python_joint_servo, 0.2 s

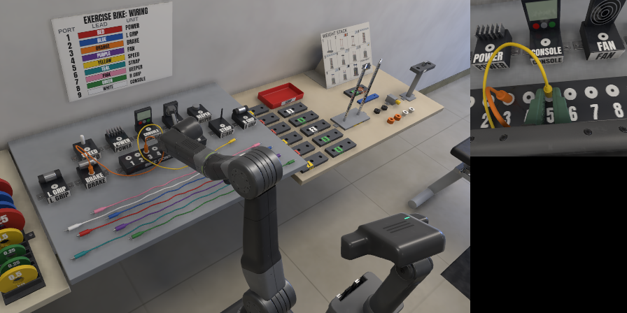R joints -6 27 78 -8 32 12, 704 -16 63, 69 0 -72, -1 -100 0, 11. Torso joints 220. Base. Camera -215 483 974, 54 -50 -68, -60 -79 12
arm.servo_j([-0.101, 0.464, 1.367, -0.138, 0.555, 0.201])
arm.gripper.move(0.011)
torso.move(0.220)
base.move(0.000, 0.000, 0.000)

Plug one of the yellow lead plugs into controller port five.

arm.servo_j([-0.102, 0.471, 1.376, -0.143, 0.549, 0.207])
arm.gripper.move(0.000)
